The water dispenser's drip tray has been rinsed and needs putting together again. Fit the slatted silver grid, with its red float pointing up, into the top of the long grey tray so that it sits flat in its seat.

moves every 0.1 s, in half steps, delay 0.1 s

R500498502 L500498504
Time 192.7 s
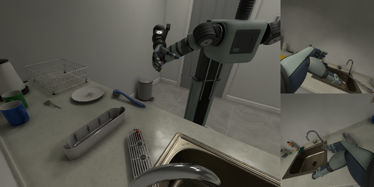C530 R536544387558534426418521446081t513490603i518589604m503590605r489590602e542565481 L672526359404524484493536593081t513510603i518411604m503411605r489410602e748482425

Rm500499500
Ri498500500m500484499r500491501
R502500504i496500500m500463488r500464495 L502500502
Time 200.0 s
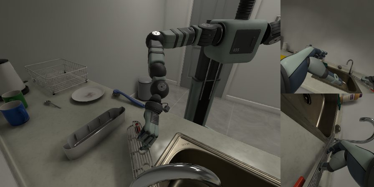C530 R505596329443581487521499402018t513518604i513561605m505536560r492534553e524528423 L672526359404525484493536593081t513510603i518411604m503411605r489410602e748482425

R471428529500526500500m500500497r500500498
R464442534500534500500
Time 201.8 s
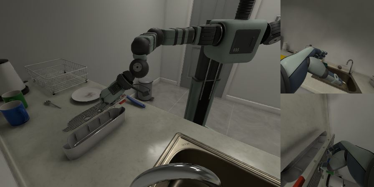C530 R471579358454581536438500421019t513518604i513561605m505538553r492536547e523524424 L672526359404525484493536593081t513510603i518411604m503411605r489410602e748482425

hold
R498504500498498500500
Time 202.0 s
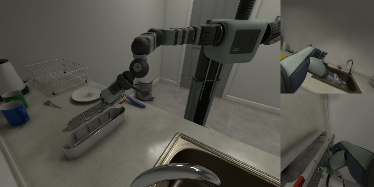C530 R471579358454581536438500421019t513518604i513561605m505538553r492536547e523524424 L672526359404525484493536593081t513510603i518411604m503411605r489410602e748482425

R496514496496498500500
R491522495494496501500t502513497r500501500
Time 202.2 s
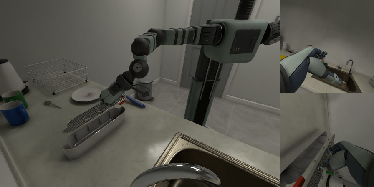C530 R471580358453581535439499421019t513518604i513561605m505538553r492536547e523524424 L672526359404525484493536593081t513510603i518411604m503411605r489410602e748482425

R491526495490494503500
R494528497
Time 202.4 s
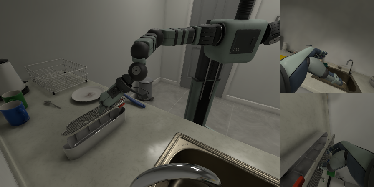C530 R470583357453582533440497420019t513518604i513561605m505538553r492536547e523525424 L672526359404525484493536593081t513510603i518411604m503411605r489410602e748482425

R496526498494496501500
R500522498
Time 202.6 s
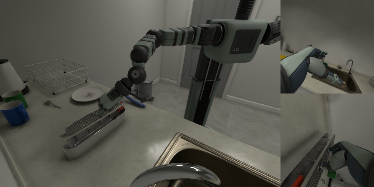C530 R469586356452582530441495419019t514518604i513561605m505538553r492537547e523525426 L672526359404525484493536593081t513510603i518411604m503411605r489410602e748482425

R500520502
R502516502
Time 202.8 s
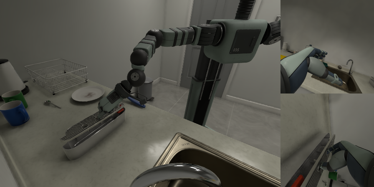C530 R469589356452583529442494419019t514518604i513561605m505538553r492537547e523526426 L672526359404525484493536593081t513510603i518411604m503411605r489410602e748482425

R502510502
R502504502
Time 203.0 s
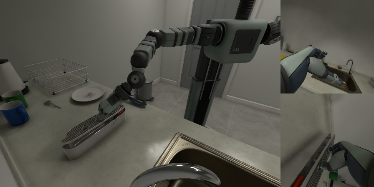C530 R469591356452583529442494419019t514518604i513561605m505538553r492537547e523526425 L672526359404525484493536593081t513510603i518411604m503411605r489410602e748482425

hold
hold
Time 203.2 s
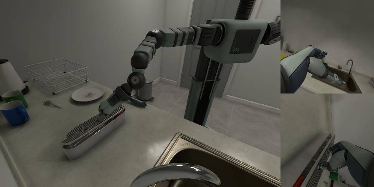C530 R469591356452583529442494419019t514518604i513561605m505538553r492537547e523526425 L672526359404525484493536593081t513510603i518411604m503411605r489410602e748482425

hold
R502500502
R502504502500498500500
R502506500500496498500
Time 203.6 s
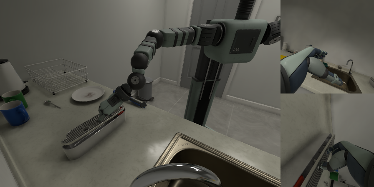C530 R469592356452583529442494419019t514518604i513561605m505538553r492537547e523527425 L672526359404525484493536593081t513510603i518411604m503411605r489410602e748482425

R502504500498496496500
R502504502496498496500t500512497
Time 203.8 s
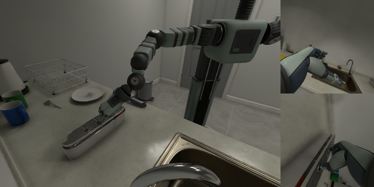C530 R469593355452583528443495418019t514518604i513561605m505538553r492537547e523527425 L672526359404525484493536593081t513510603i518411604m503411605r489410602e748482425

R502504502496500496500
R502502504
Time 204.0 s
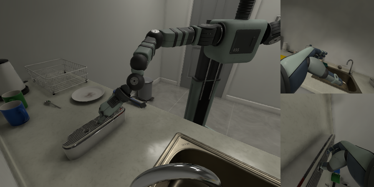C530 R469594355453584526443494418019t514518604i513561605m505538553r492537547e523527425 L672526359404525484493536593081t513510603i518411604m503411605r489410602e748482425

R505500506
R507500507
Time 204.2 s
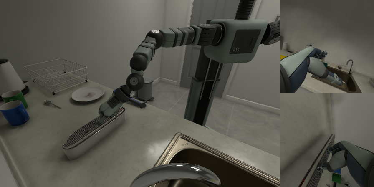C530 R469594355454585526443494418019t514518604i513561605m505538553r492537547e523527425 L672526359404525484493536593081t513510603i518411604m503411605r489410602e748482425

R507498509
hold
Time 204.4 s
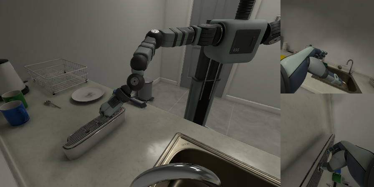C530 R469594356454585526443494418019t513518604i513561605m505538553r492537547e523527426 L672526359404525484493536593081t513510603i518411604m503411605r489410602e748482425

R502498502502500498500
R498498500504500498500
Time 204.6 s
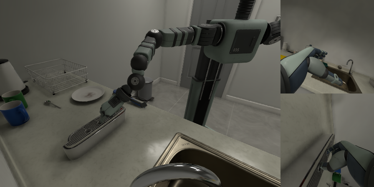C530 R470594356454585526443495418019t513518604i513561605m505538553r492537547e523527427 L672526359404525484493536593081t513510603i518411604m503411605r489410602e748482425

R496498502
R497498506502500502500
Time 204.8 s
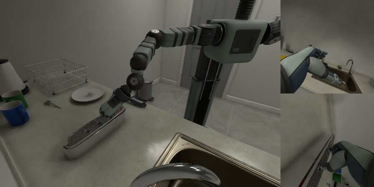C530 R469595356455585527443496418019t513518604i513561605m505538553r492537547e523527425 L672526359404525484493536593081t513510603i518411604m503411605r489410602e748482425

R495498509
R497498506502500504500
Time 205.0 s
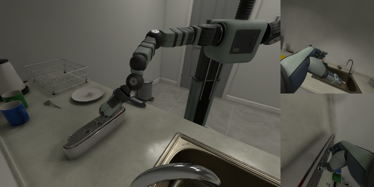C530 R469595357454584528443497418019t513518604i513561605m505538553r492537547e523527425 L672526359404525484493536593081t513510603i518411604m503411605r489410602e748482425

R502500504503500506500
R506502499503500508500
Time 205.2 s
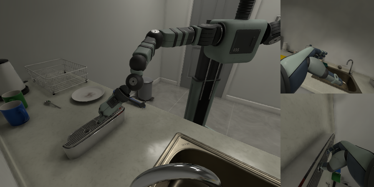C530 R468595357453584529443497418019t513518604i513561605m505538553r492537547e523527425 L672526359404525484493536593081t513510603i518411604m503411605r489410602e748482425

R506504499505500508500
R504504500505500508500
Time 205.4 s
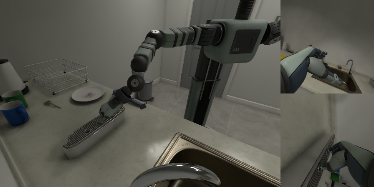C530 R468595357451582530443496418019t513518604i513561605m505538553r492537547e523527425 L672526359404525484493536593081t513510603i518411604m503411605r489410602e748482425

R504502500505500508500
R504502500
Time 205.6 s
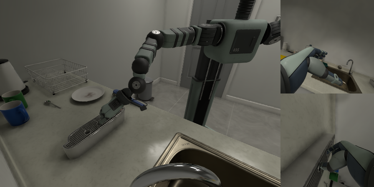C530 R469596357449580531444496418019t513518604i513561605m505538553r492537547e524527423 L672526359404525484493536593081t513510603i518411604m503411605r489410602e748482425

R504504502
R502502504
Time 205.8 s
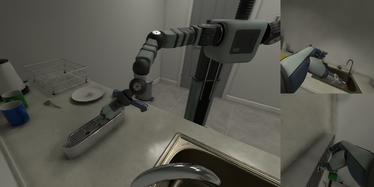C530 R469596356448579532444496418019t513518604i513561605m505538553r492537547e524528423 L672526359404525484493536593081t513510603i518411604m503411605r489410602e748482425

hold
hold
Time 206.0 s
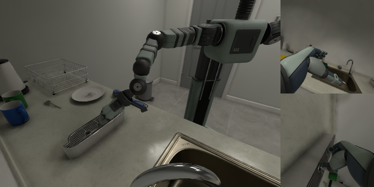C530 R469597356448579532444496418019t513518604i513561605m505538553r492537547e524528422 L672526359404525484493536593081t513510603i518411604m503411605r489410602e748482425

hold
Rt501506499i501494499
Rt501500500i500500501
Rt500499500i500501500
hold
Rt500499500i500500499
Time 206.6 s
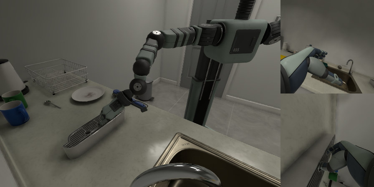C530 R469597357448579532444496417021t513516604i512563605m505538553r492537547e524528422 L672526359404525484493536593081t513510603i518411604m503411605r489410602e748482425

Rt500499500i500501500
Rt500495500i500505500
R502498502t500494500i500506500m500499504r500499504
Rt500494500i500504500m500500505
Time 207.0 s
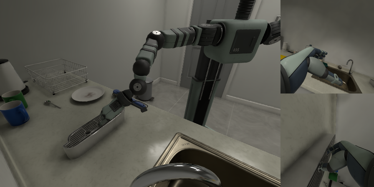C530 R469597357448579532444496417023t512515604i512564605m505538553r492537547e524528422 L672526359404525484493536593081t513510603i518411604m503411605r489410602e748482425

Rt501495500m500501506r500499504
R502494502i501501500m500500505r500499504
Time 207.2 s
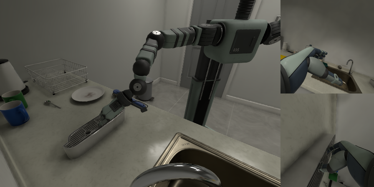C530 R469597357448579532444496418028t512512604i512568605m505537556r492536549e524528422 L672526359404525484493536593081t513510603i518411604m503411605r489410602e748482425

R504488500m500499504r500499504
R508478499m500499503r500499504
